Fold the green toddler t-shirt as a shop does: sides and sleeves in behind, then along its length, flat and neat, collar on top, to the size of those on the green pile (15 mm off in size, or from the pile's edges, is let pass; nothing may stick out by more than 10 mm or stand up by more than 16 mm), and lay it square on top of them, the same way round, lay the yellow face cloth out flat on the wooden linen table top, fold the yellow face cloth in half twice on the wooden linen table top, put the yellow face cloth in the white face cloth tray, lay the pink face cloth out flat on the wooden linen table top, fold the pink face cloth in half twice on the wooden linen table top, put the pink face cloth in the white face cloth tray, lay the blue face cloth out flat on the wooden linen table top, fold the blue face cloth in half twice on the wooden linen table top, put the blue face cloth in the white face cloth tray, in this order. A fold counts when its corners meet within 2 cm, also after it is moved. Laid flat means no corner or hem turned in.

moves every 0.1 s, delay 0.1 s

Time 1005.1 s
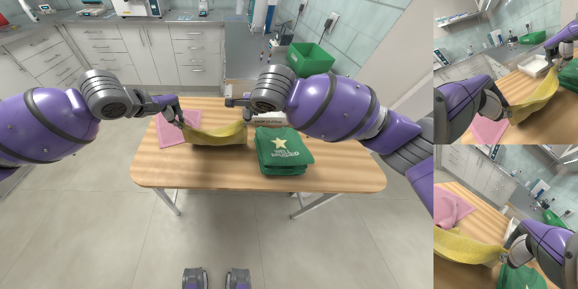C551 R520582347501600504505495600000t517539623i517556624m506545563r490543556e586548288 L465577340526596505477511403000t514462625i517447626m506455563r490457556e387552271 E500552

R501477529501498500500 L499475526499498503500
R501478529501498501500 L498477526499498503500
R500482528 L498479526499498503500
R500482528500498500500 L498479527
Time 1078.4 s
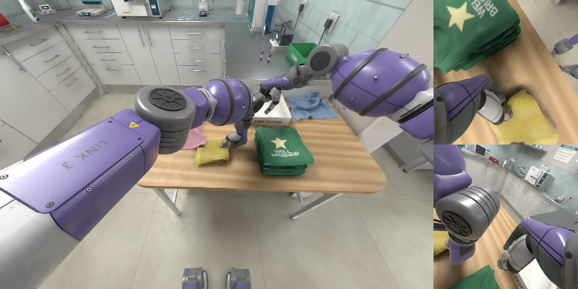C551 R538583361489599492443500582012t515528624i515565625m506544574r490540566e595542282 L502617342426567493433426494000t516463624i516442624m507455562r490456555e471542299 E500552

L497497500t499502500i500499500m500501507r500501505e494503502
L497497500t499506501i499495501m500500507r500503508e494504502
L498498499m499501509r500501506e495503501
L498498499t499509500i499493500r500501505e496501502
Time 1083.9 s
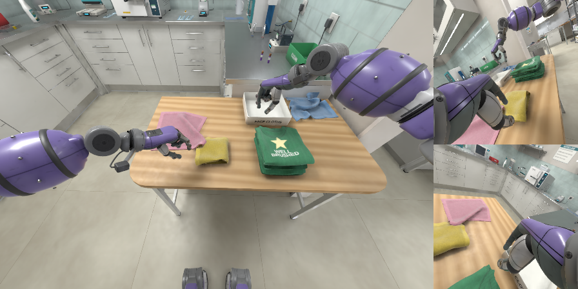C551 R538583361489599492443500582012t515528624i515565625m506544574r490540566e595542282 L465600324540591511427539444016t515475624i515431625m506457574r490460566e377550256 E500552

L492512513510494490500
L492512514510493490500
L492513514511493490500
L492512513510494490500
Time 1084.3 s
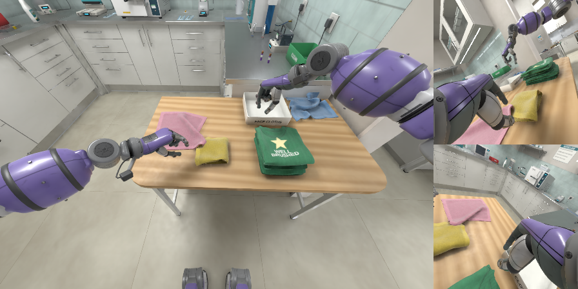C551 R538583361489599492443500582012t515528624i515565625m506544574r490540566e595542282 L462605330551582527439556444016t515475624i515431625m506457574r490460566e378559249 E500552

L492512511510494491500
L493511511509495492500
L494509509507496493500
L495507508506496494500
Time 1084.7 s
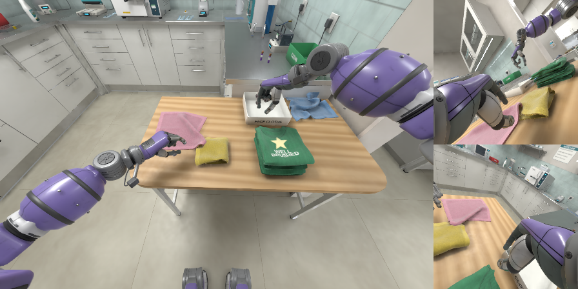C551 R538583361489599492443500582012t515528624i515565625m506544574r490540566e595542282 L459609336559570541452571449016t515475624i515431625m506457574r490460566e390579239 E500552

hold
L499502502
hold
hold
R493501495502502501500
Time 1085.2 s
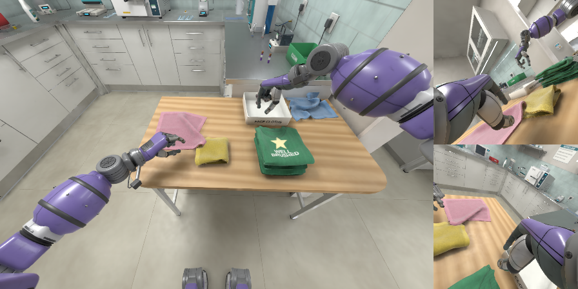C551 R538583361489599492443500582012t515528624i515565625m506544574r490540566e595542282 L458610337559567545455574450016t515475624i515431625m506457574r490460566e393583237 E500552

R487501489505504502500t500499500i499502500
R482503484507505503500
R479503482509506504500t500498500
R477505479510507505500t500499500
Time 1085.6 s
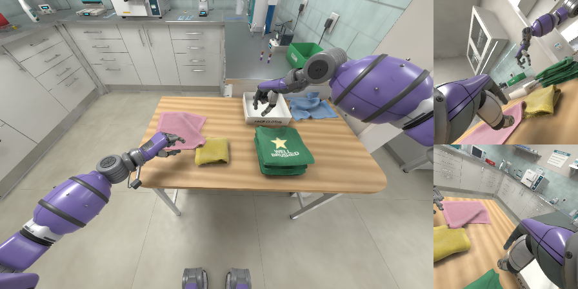C551 R532584357485599500448492585013t515527624i515567625m506544574r490540566e599544277 L458610337559567545455574450016t515475624i515431625m506457574r490460566e393583237 E500552

R476506478511508505500t500499500i500501500
R477508478512509505500
R478510478513509506500t500499500
R481511479514508506500
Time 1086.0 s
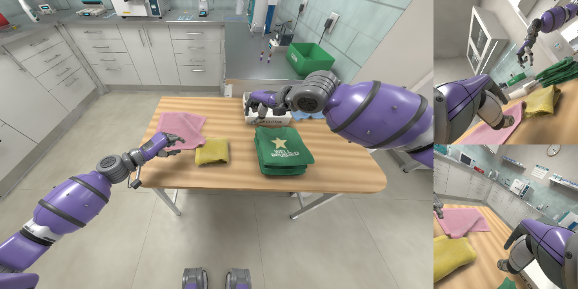C551 R523586349481597516457477587014t515526624i515567625m506544574r490540566e601549272 L458610337559567545455574450016t515475624i515431625m506457574r490460566e393583237 E500552

R484512479515508506500
R485514480516507505500
R486516481516507505500t500499500i500501500
R487518483516506505500
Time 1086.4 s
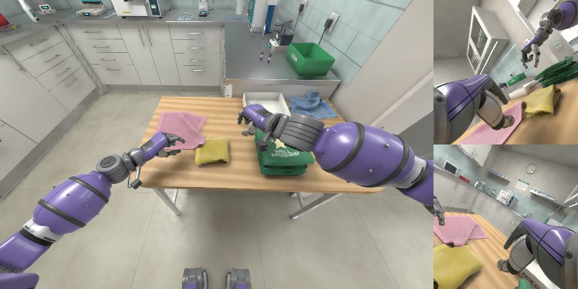C551 R515591341476588540471454584015t515526624i515568625m506544574r490540566e600565263 L458610337559567545455574450016t515475624i515431625m506457574r490460566e393583237 E500552

R489521483516506504500e487538472
R491522485516506504500e485535471
R492521487515506504500
R494520488514505503500
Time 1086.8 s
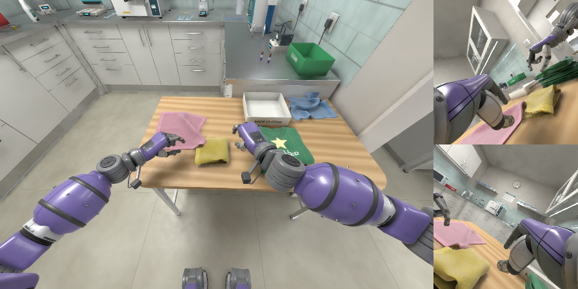C551 R511599335474575560481435574016t515525624i515568625m506544574r490540566e594579251 L458610337559567545455574450016t515475624i515431625m506457574r490460566e393583238 E500552

R496520490512505503500
R497518492511504503500
R498514494509503502500
R499509496
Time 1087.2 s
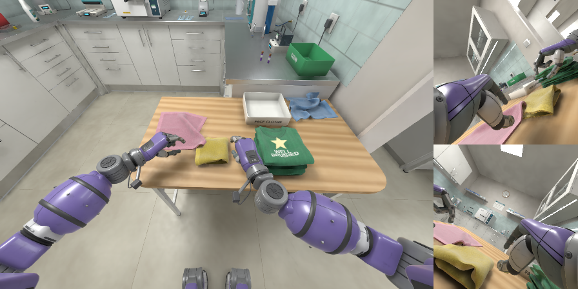C551 R509605332475565572488424564016t515525624i515569625m506544574r490540566e589587243 L458610337559567545455574450016t515475624i515431625m506457574r490460566e393583238 E500552

hold
hold
hold
R500499499 L503497501499502502500t501501500i500499500e492491507
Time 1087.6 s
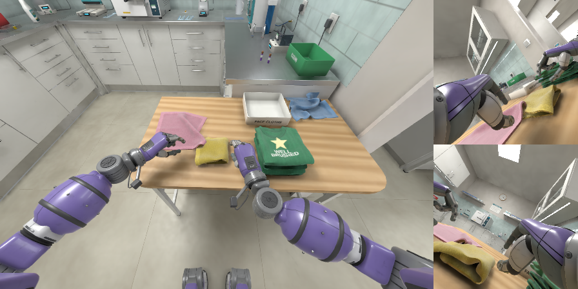C551 R509608331476562575489422561016t515525624i515569625m506544574r490540566e588589240 L458610337559567545455574450016t515475624i515431625m506457574r490460566e393583237 E500552

R500499498 L506493501498503504500t501502500i500498500
R501499497 L508491502497504506500t500502500
R501500496500499500500 L509491502496505507500t500502500i500498500
R501500496 L509490502495506508500t500502500
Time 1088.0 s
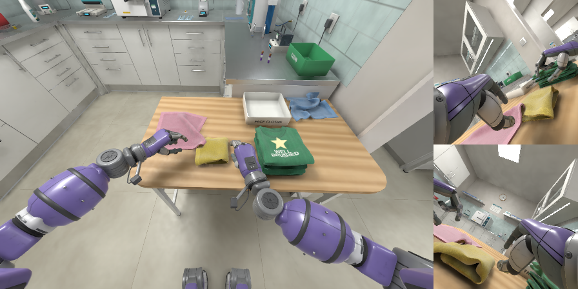C551 R509607329475562575489421561016t515525624i515569625m506544574r490540566e588588240 L461607337556573539447568450019t515477624i516430625m506457574r490460566e387575244 E500552

R501500496499499500500 L509489502494506509500t500502500i499498500
R502499496 L511488502494507510500t500502500
R502499495500499500500 L512488503494508510500t500503500i499497500
R501499494500499500500 L513489503494508511500t500502500i500498500
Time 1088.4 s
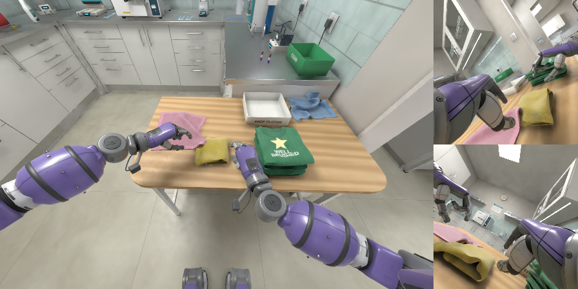C551 R510607328475562574488422562016t515525624i515569625m506544574r490540566e589588239 L465604338550581529435558450022t515479624i515428625m506457574r490460566e383566253 E500552

R501500494 L513489503493508511500t500502500i500498500
R502500494499499499500 L514489504493508512500t500502500i500498500
R502499494499498499500 L515491504493509512500t500502500i500498500
R502499494 L517493504493509512500t500502500i500498500e514484531
